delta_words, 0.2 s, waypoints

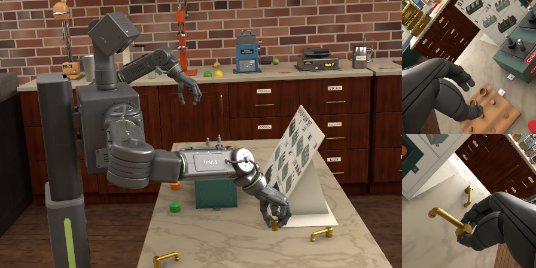R 165 585 1302, 1 100 0, 99 -1 11, 12, tips 13 26 105, 20 50 106, 5 50 105, -8 34 49, -18 34 44. L -66 396 2037, 1 100 0, -96 0 27, 33, tips 12 -17 105, 20 -62 105, 5 -62 105, -8 -34 55, -18 -33 50. Base. Camera 1448, -1 25 97, 100 5 0

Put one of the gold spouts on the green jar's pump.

R left 22 up 26 away 60 ccw 11 close 12t501511497i499493498m500496498r500500500l500501499 L right 0 close 1t500500500r500500499l501500499 B500500500
